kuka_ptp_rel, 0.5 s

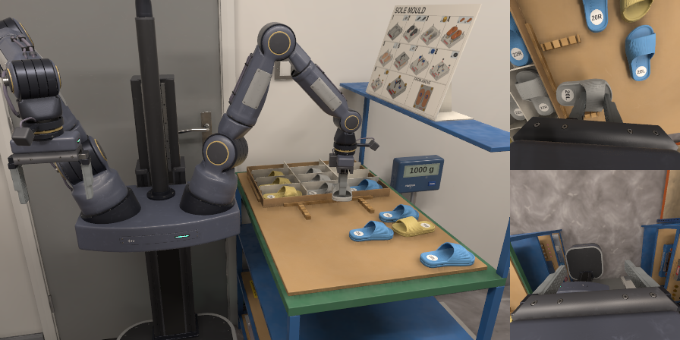R joints -11 12 9 94 -21 82 25, 412 -170 306, 0 0 -100, 0 -100 0, 110. L joints 58 6 -29 111 4 44 -16, 88 563 116, 1 0 -100, 96 -29 1, 30. Torso joints 527. Base. Camera 1205 80 642, -92 17 -36, 18 98 0

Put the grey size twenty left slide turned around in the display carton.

L: PTP_REL {A1 13.31, A2 4.96, A3 -10.50, A4 -4.18, A5 15.37, A6 3.32, A7 10.42}
L: GRIP(28.6)
